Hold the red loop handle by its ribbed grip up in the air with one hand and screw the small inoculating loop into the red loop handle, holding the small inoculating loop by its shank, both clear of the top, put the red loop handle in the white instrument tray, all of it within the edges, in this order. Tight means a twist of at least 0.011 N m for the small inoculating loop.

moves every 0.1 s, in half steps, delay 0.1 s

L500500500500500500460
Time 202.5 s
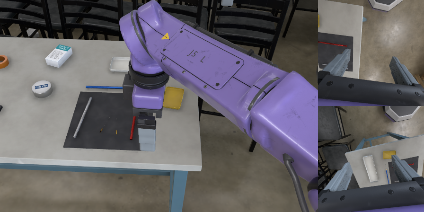C547 R548600442500600500490500401094e576544363 L498620345500600500490500401094e547559277

R494506495500496500500 L500502500504500498460
R482514487500490500500 L497506500511500499460
R459532468500476500500 L494512500523500499476
R432552450500460500500 L490518499538500496500
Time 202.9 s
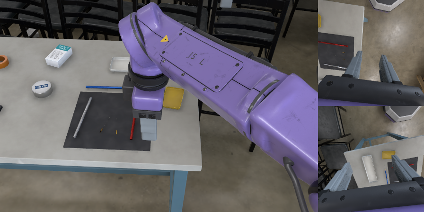C547 R545602441500600500495500400094e576544362 L498621345500600505490505401030e546558274

R410570433500448500500e487510478 L487524496552500496500
R397582424500440500500e488510484 L484528497561500495500
R391586418500436500500e493504496 L481528497563500495500
R388588416500434500500e485506502 L483526498563500495500
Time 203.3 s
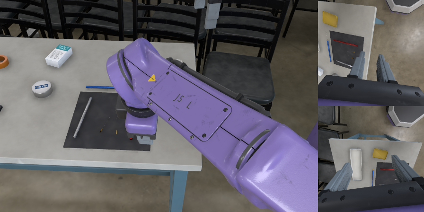C547 R531612431501600500522500402094e574546360 L496625345503595531490531406030e543558263

R388590416499434501500e478508510 L483526498565500494500
R388590416499434501500e470512519 L484526497566500495500
R388590416499434501500e463516526 L483524495566500495500
R385590416500432503500e457520534 L483522495566500495500
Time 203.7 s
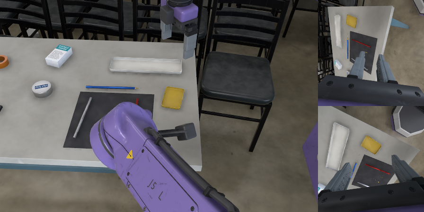C547 R513627418501600500556499417094e570547361 L493630345507577563492563423030e535565244

R385590416500432503500 L481522494565500494500
R385590416500432503500 L483522492565500494500
R385590416499434501500 L482520490565500494500
R385590416499434501500 L481520488566498495500
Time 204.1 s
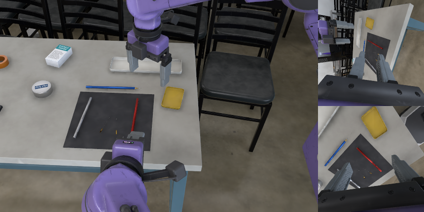C547 R494642405501600501583499445094e561552366 L491633344510549587494587451030e528584228

R388588418499436501500 L481520485565498494500
R392586422497438503500 L481520485562500494500
R409572434499446504500 L485516487554500494500
R432554450499460504500 L488512489541500496500
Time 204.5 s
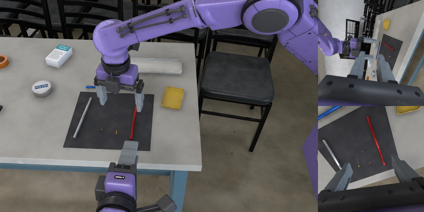C547 R475657392501600500598499478094e549564368 L488636342511516598498599484030e527610219

R457532470500476503500e473542494 L493506493527500497500
L498500496514500499500
hold
L501500501
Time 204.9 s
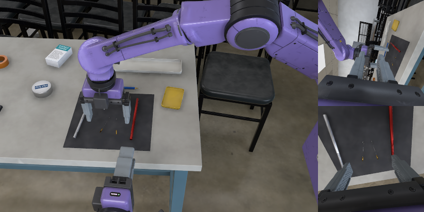C547 R468662387501600500600500492094e543573368 L486637341511501599500600499030e528623219

hold
hold
R507506493500494500460
R516512482500490500460
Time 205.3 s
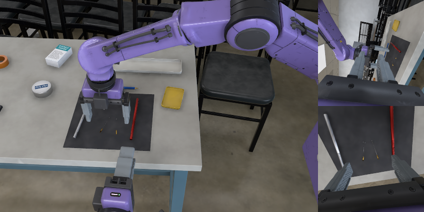C547 R468662387500600500600500492094e543573368 L486637341511500599500600500030e528623219

R525530472500480500460e508488497
R529546467500476500500e506492500
R523552475500478500460
R512546487500486500461
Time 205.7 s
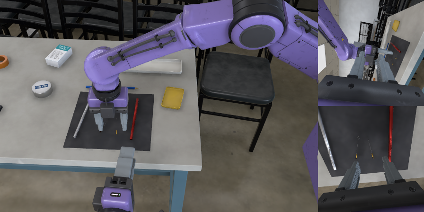C547 R472667382500600500600500503041e544571367 L486637341511500599500600500030e528623219

R504530496
hold
hold
hold
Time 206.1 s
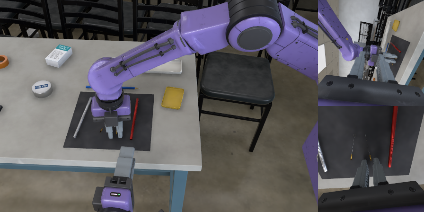C547 R473672381500600500600500507015e543573368 L486637341511500599500600500030e528623219

hold
R501502501
R501506501
R501508501
R500508500
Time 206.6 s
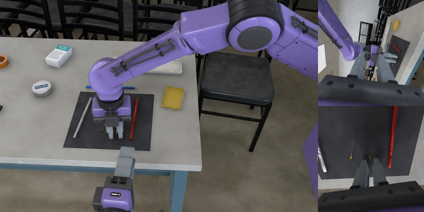C547 R473673381500600500600500507015e543573368 L486637341511500599500600500030e528623219

R500508500
R500508500
R500508500
R500508500
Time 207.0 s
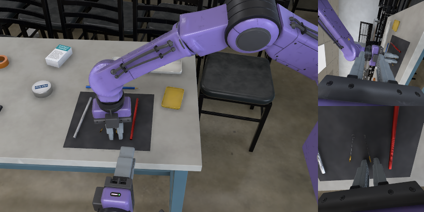C547 R473674381500600500600500507015e542574368 L486637341511500599500600500030e528623219

R500500500
hold
hold
hold
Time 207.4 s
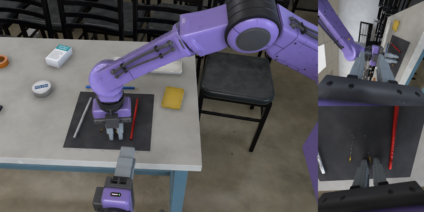C547 R473674381500600500600500507015e542574368 L486637341511500599500600500030e528623219

hold
hold
R500500500500500500485
hold
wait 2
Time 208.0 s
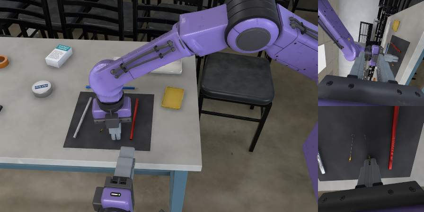C547 R473674381500600500600500507002e542574368 L486637341511500599500600500030e528623219

R500498500
R500492500
R500484500
R500480500
R500476500500506500500
R500468500500532500500
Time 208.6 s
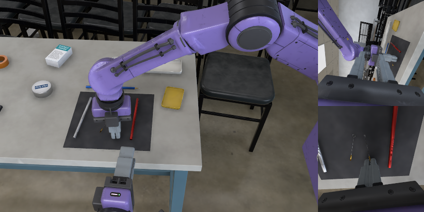C547 R473672381500600500600500507002e543573368 L486637341511500599500600500030e528623219

R501460501500564500500
R503450500500592500500e516478491
R504444501500610500500e518474500
R507442501500618500500e520470502
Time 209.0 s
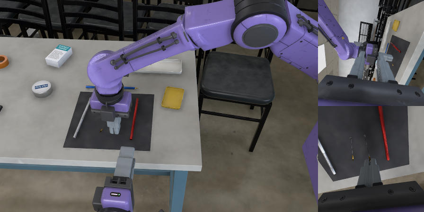C547 R473666381500600500598500479002e545570366 L486638341511500599500600500030e528623219

R513444504500622500500e523468502
R519446506499622499500e526466504
R526450507499622499500e530464503
R530450508499622499500e533464500
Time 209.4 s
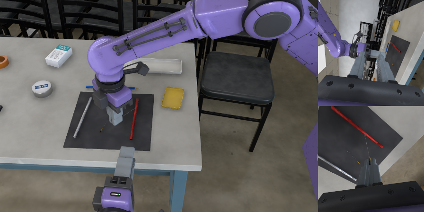C547 R475657382500600500563501422002e549565366 L486637341511500599500600500030e528623219

R535454509500624500500e535462499
R537456509500624500500e538464499
R537458509500624500500e538464499 L500500506
R540458509499622499500e538466499 L503500524
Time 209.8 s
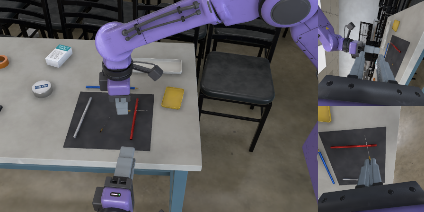C547 R480649383499600500497500400002e554558366 L486637341511500599500600500030e528623219

R539458508499622499500e540468498 L504500547
R538458502499622499500e539470495 L508500563
R536460492500624500500e539472495 L507500570500500500497
R528468477501624499500e534476495 L507500570
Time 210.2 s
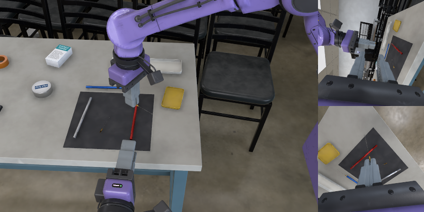C547 R486642384499600500433500425002e561553365 L487638347511500599500600500030e526624223

R519476461501620499500e527482497 L507500568500498500494
R507486453500608500500e514490496 L505500563
R502494450500590500500e508494500 L505500558500500500495
R498498460500560500500e504498498 L502500545500500500500
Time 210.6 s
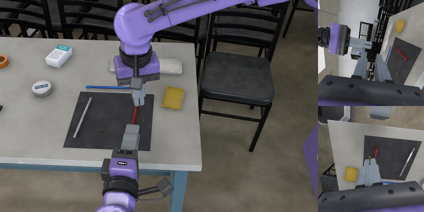C547 R490638379500600501401500484002e566549364 L488638359511500599500600500021e524625232

R498500472 L503500532
L502500518
hold
R500498497499500501500
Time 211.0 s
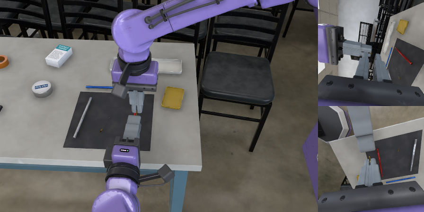C547 R490638374500600501401500510002e566549364 L489638365511500599500600500016e522625237

hold
hold
L500498503
L501498511
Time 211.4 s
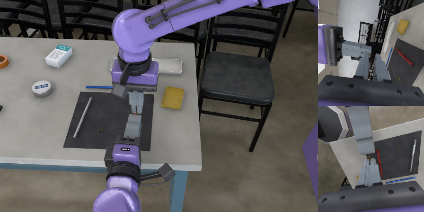C547 R490638373500600500401500510002e567549364 L489638365511500599500600500016e522625237

L501496523
L501498525
L501498520
hold
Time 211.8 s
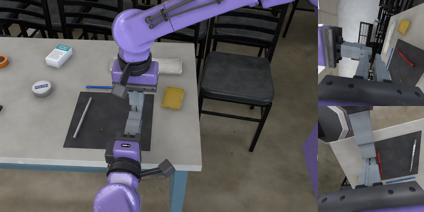C547 R490638373500600500401500510002e567549364 L489637368511500599500600500016e522625240

L500500503500500500484
hold
hold
hold
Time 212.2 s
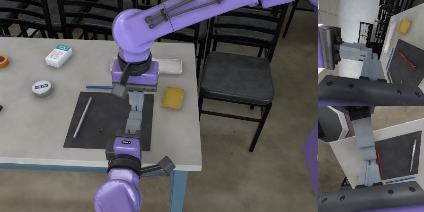C547 R490638373500600500401500510002e566549364 L489637369511500599500600500002e522625241

hold
hold
R500500500499500499524
hold
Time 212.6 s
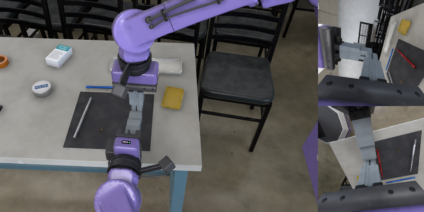C547 R490638373500600500401500510017e566549364 L489637369511500599500600500002e522625241

hold
R500500500
R500500506 L500500497498500493500
R502500515 L501500490497500479500
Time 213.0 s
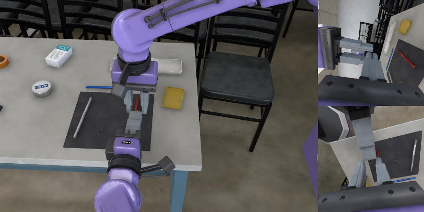C547 R490638373500600500401500510026e566549364 L489637369511500599500600500002e522625241

R501508535 L500500479495500452500
R499520558 L498500466494500420500
R492544566 L495500452491500390500
R484572560 L494500444489500372500
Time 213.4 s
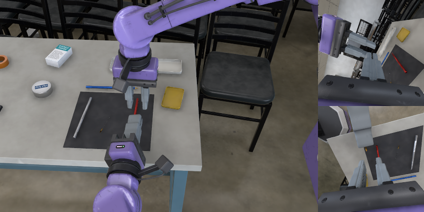C547 R490639380500600500401500510026e565549367 L489637365511500599530595497002e522623238

R477594544501498501500 L495500439488500363500
R473606533 L494500438487500359500
R476608521501496501500 L495500439488500360500
R484606515 L494500441488500363500
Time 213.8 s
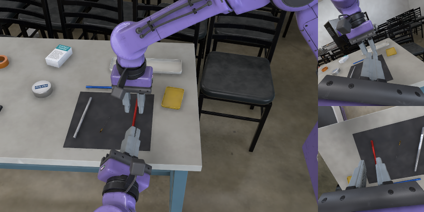C547 R486654387500600500400500509026e558555371 L488637356511500599588546490002e522616231

R491594508 L494500449489500383500
R497572503 L496500462492500410500
R500546500 L499498477495500442500
R500522500 L501500487
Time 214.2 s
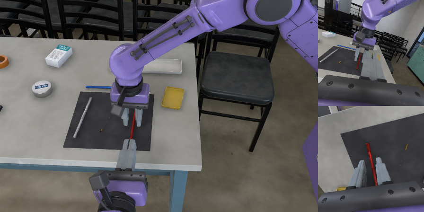C547 R485669388500600500400500508026e550562373 L487638348511500599598484490002e524609227

hold
R500502500500498500500 L501500499
hold
hold
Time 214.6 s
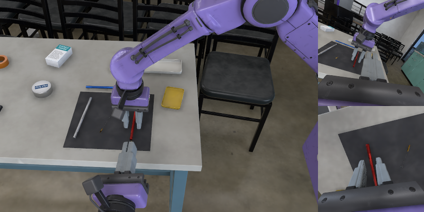C547 R485671389500600500400500508026e549564373 L487637347510500599596476490002e524608226

R500508500
R500516500
R500520500
R500516500
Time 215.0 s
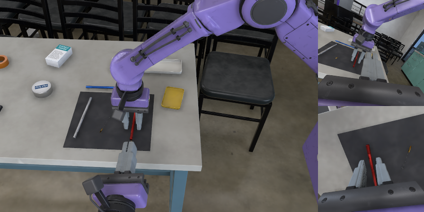C547 R485673388500600500400500507026e548564374 L487637347510500599597476490002e524608226

R500510500
R500504500500500500474 L500500500
hold
hold
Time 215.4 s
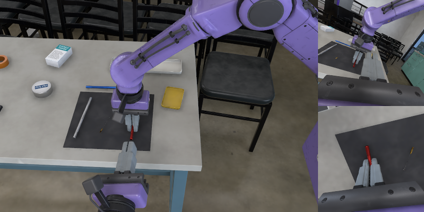C547 R485674388500600500400500507007e547565374 L487637347511500599597476490002e524608226

hold
R500498500
R500492500
R500484500
R501482499
R501480499500498500500
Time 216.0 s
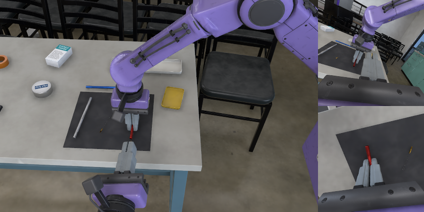C547 R484673389500600500400500508006e548565374 L487638347511500599597476490002e524608226

R501474499500488500500
R500466500500470500500
R500458503500442500500
R502454504500416500500
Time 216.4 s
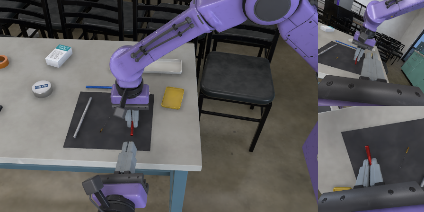C547 R485668388500600500400500498006e549563374 L487638347511500599597476490002e524608226

R503454505500398500500
R505454510500390500500
R508456515500386500500
R510458519500386500500
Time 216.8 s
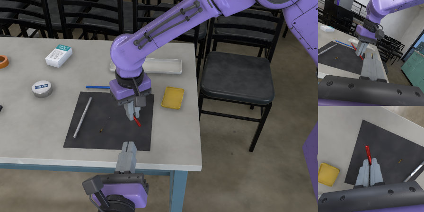C547 R485661389500600500417500444006e553559380 L487637347511500599597476490002e524608226

R511460523500386500500
R511460523500388500500
R511462526500388500500
R513464528501388499500
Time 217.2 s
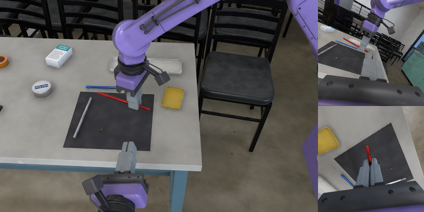C547 R487653394500600500476500403006e560556393 L487637347511500599597476490002e524608226

R513464530501386499500e531504571
R513464530500386500500e531508573 L500500503
R513464530500386500500e534512573 L501500511
R513464530500388500500e533516568 L503500527
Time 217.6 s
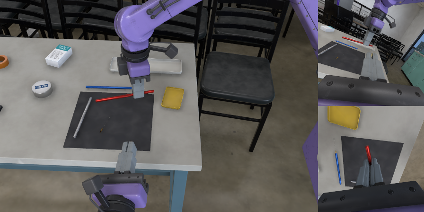C547 R489647398500600500540500408006e565557404 L487638347511500599597476490002e524608226

R513466530500388500500 L504500552
R513466530500388500500 L507500576
R513468530500390500500 L508500593
R513470528500398500500 L510500597
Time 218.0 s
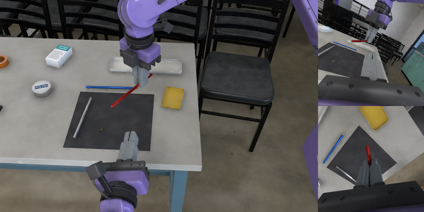C547 R491642403500600500583500444006e569559412 L488638356511500599596476489002e522609231

R511476523500418500500 L509500580
R508482515500442500500 L507498558
R505490507501468499500 L503498530
R501494501
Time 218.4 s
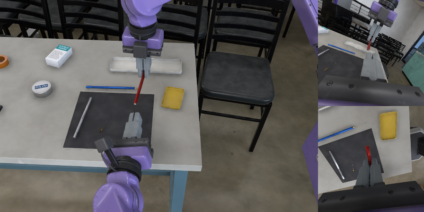C547 R493639407500600500599500486006e573563419 L489638368511500599596476490002e520611242

L500500503
hold
hold
R500500500499500501500
hold
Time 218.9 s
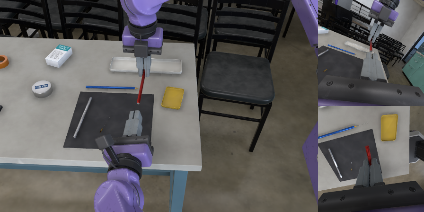C547 R493638407501600500599499489006e573563419 L489638369510500599597476490002e520611243

hold
hold
L500500500498500487500
L500500500497500470500
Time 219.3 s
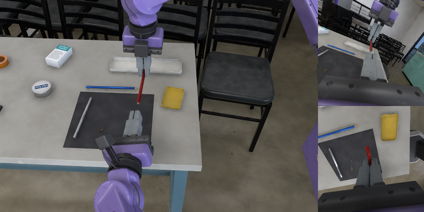C547 R493638407500600500599500489006e574563420 L489638369511500599596475490002e520611244

L500500500495500442500
L500500500494500417500
L500498500491500396500
L500500500489500386500
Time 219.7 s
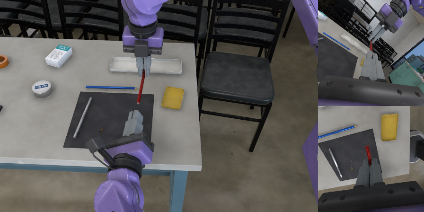C547 R493638407500600500599500489006e574563420 L489638369511500599583444491002e520609244

L500498500489500380500
L500500500489500377500
L500500500489500380500
L501500499490500389500
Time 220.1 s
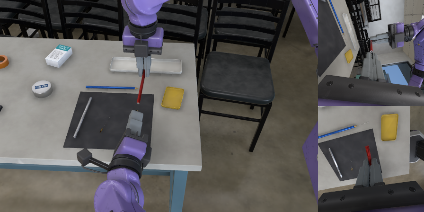C547 R493638407500600500599500489006e574563420 L489638369511500599529404497002e520605246

L500498500491500411500
L501500499494500435500
hold
L500500500499500483500
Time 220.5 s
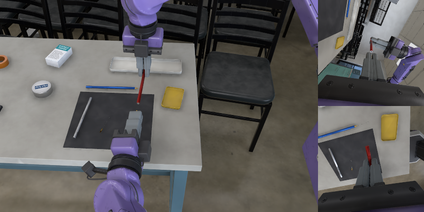C547 R493638407500600500599500489006e574563420 L489637369511500599480402502002e520602248

L500500500
hold
hold
hold
L501498514
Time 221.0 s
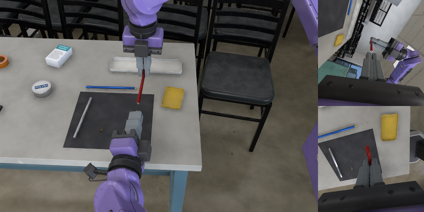C547 R493638407500600500599500489006e574563420 L489638369511500599476403503002e520602248

L502498528
L503498532
L503498527
L502498515
